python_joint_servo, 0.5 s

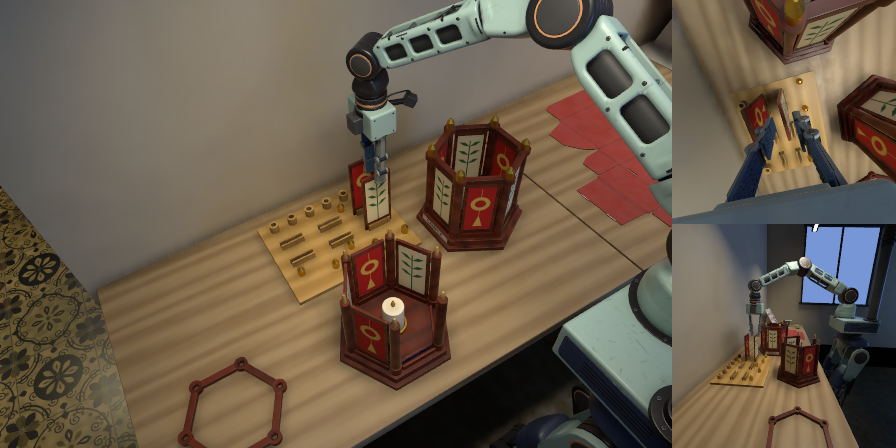R joints 2 57 32 69 -30 62 -58, 631 163 198, 0 0 -100, -100 1 0, 32. Torso joints 431. Base. Camera -110 579 984, 61 -25 -75, -48 -87 -10
arm.servo_j([0.039, 0.997, 0.560, 1.208, -0.529, 1.078, -1.004])
arm.gripper.move(0.032)
torso.move(0.431)
base.move(0.000, 0.000, 0.000)

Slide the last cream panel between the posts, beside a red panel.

arm.servo_j([0.031, 1.037, 0.542, 1.214, -0.542, 1.029, -0.997])
